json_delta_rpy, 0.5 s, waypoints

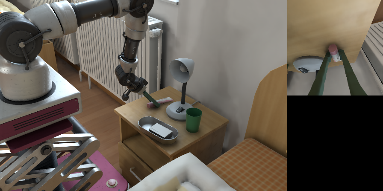R 600 51 459, 62 -2 -79, 4 100 0, 26. Camera -161 -834 1232, 52 67 -53, 79 -62 0

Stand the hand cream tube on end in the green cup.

{"arm": {"position": {"x": -46.4, "y": -48.2, "z": 105.7}, "rotation": {"roll": 0.6, "pitch": 19.9, "yaw": -26.2}, "grip": 0.19}}
